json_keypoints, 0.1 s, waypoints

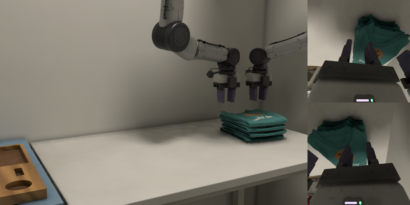R 153 -223 143, 0 0 -100, -7 -100 0, 36. L 169 -68 144, 0 0 -100, -6 -100 0, 36. Base. Camera -984 816 385, 89 -43 -18, -43 -90 0
{"right": {"points": [152.4, -223.7, 263.4, 154.9, -195.3, 143.5, 151.1, -251.3, 143.4]}, "left": {"points": [168.4, -68.6, 263.9, 166.9, -96.5, 143.9, 170.5, -40.3, 144.0]}, "base": [0.0, 0.0, 0.000]}

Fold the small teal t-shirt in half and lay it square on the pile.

{"right": {"points": [153.3, -223.0, 275.4, 154.9, -195.2, 155.4, 150.9, -251.2, 155.5]}, "left": {"points": [169.5, -68.4, 274.9, 167.5, -95.9, 154.8, 170.6, -39.7, 155.1]}, "base": [0.0, 0.5, 0.000]}
